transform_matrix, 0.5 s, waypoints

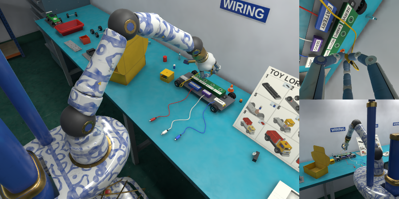R 734 -9 142, 61 0 -79, 79 3 61, 14, tips 0 -23 147, 11 -1 143, -11 -1 143. Base. Camera -21 -530 790, 42 59 -69, 79 -61 -5
matrix: -0.022 0.790 0.613 0.734 1.000 0.027 0.002 -0.009 -0.015 0.613 -0.790 0.142; gripper: 0.014; thumb: 0.000 -0.023 0.147; index: 0.011 -0.001 0.143; middle: -0.011 -0.001 0.143
base: 0.000 0.000 0.000

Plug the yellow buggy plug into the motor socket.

matrix: -0.023 0.772 0.635 0.743 1.000 0.024 0.008 -0.019 -0.009 0.635 -0.772 0.106; gripper: 0.000; thumb: 0.000 -0.022 0.147; index: -0.006 -0.002 0.134; middle: 0.007 -0.003 0.133
